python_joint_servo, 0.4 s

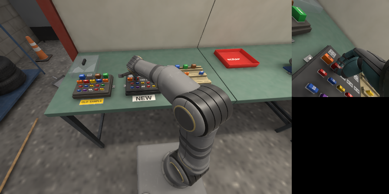R joints -26 9 0 102 -33 34 48, 523 169 55, 9 -1 -100, 100 -2 9, 7, tips 12 31 103, 20 50 106, 6 51 105. Torso joints 403. Base. Camera 15 153 504, 62 -5 -78, -8 -100 0
arm.servo_j([-0.449, 0.152, -0.009, 1.787, -0.572, 0.599, 0.833])
arm.gripper.move(0.007)
arm.move_thumb(0.012, 0.031, 0.103)
arm.move_index(0.020, 0.050, 0.106)
arm.move_middle(0.006, 0.051, 0.105)
torso.move(0.403)
base.move(0.000, 0.000, 0.000)

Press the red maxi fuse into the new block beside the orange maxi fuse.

arm.servo_j([-0.379, 0.107, -0.015, 1.744, -0.447, 0.641, 0.650])
arm.gripper.move(0.019)
arm.move_thumb(0.012, 0.024, 0.103)
arm.move_index(0.020, 0.056, 0.105)
arm.move_middle(0.006, 0.056, 0.105)
